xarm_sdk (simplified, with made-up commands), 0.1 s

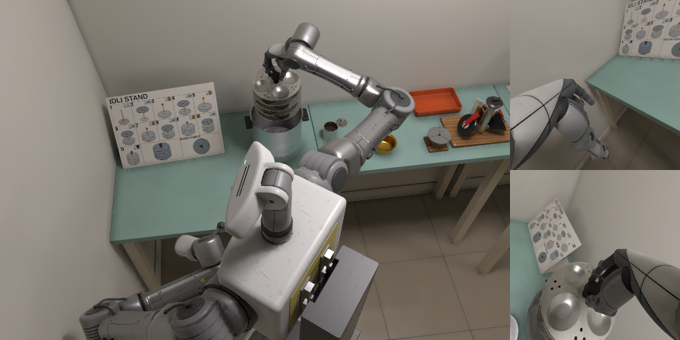R 454 -659 392, 0 0 -100, 98 -18 0, 23, tips 15 31 133, 26 72 135, 5 69 135, -11 46 60. L 398 -45 145, 6 -25 -97, -97 -22 0, 61, tips 10 1 134, 16 -103 136, 7 -47 80, -11 -44 71. Base. Camera -208 413 1564, 35 -47 -81, -84 -54 -5
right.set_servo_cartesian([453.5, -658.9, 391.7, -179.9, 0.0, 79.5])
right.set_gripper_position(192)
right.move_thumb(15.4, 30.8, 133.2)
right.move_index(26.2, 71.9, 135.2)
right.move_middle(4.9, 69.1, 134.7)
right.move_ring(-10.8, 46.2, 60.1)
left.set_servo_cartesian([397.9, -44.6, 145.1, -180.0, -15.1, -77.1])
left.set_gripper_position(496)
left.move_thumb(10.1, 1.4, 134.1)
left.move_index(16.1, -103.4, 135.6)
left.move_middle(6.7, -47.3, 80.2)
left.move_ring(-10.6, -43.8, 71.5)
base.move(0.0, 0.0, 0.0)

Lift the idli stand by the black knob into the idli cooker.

right.set_servo_cartesian([453.7, -660.1, 395.6, -179.9, -0.1, 79.0])
right.set_gripper_position(72)
right.move_thumb(18.4, 69.8, 115.2)
right.move_index(23.0, 50.8, 128.3)
right.move_middle(5.5, 49.5, 125.1)
right.move_ring(-10.7, 45.4, 60.7)
left.set_servo_cartesian([397.7, -43.7, 145.1, -180.0, -15.1, -77.1])
left.move_thumb(10.2, 1.8, 134.1)
left.move_index(16.1, -103.6, 135.6)
left.move_middle(6.7, -47.4, 80.6)
left.move_ring(-10.6, -43.5, 71.8)
base.move(-0.1, -0.2, 0.0)
